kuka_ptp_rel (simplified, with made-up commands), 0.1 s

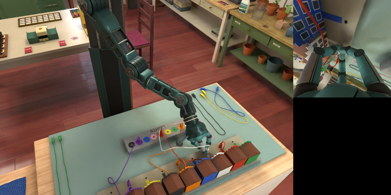R joints -52 39 48 -38 -38 -103, 504 498 897, 20 45 -87, -97 -3 -23, 1, tips 0 -13 152, 0 0 149, -11 6 152. Torso joints 736. Base. Camera 1017 253 1708, -72 -2 -70, -2 100 0

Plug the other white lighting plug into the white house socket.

PTP_REL {A1 0.08, A2 0.10, A3 -0.92, A4 -0.85, A5 0.91, A6 1.19}
GRIP(7.1)
